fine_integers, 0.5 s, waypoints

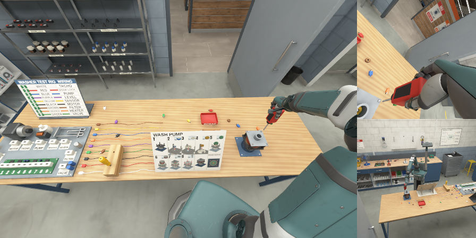R 646 37 340, 11 -25 -96, 92 40 0, 38, tips 11 20 127, 23 70 125, 5 76 125. Base. Head 35 56. Camera -3 214 915, 46 32 -83, 57 -82 0
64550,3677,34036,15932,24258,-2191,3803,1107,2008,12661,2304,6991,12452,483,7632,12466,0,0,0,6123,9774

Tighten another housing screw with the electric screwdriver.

64209,3345,36314,16047,24206,-2205,2300,1029,5780,11587,2158,5289,11935,493,5529,11734,1,0,-2,6106,9760
